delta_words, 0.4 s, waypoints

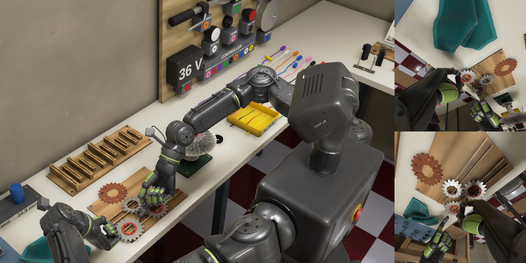R -108 972 872, -60 20 -77, 23 97 7, 0, tips 33 78 95, 28 110 122, 5 41 64, -10 37 59, -22 37 54. L -154 974 813, 64 21 74, 5 -97 23, 0, tips 32 -78 94, 29 -110 121, 5 -40 64, -10 -37 59, -22 -38 55. Base. Camera 1067, 3 63 77, 100 -5 0

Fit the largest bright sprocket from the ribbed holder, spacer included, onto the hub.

R right 1 down 9t500500500i500500500m500499500r500500501l500500500 L right 1 down 9t500500500i500501500m500500501r500500500l500501500 B500500500
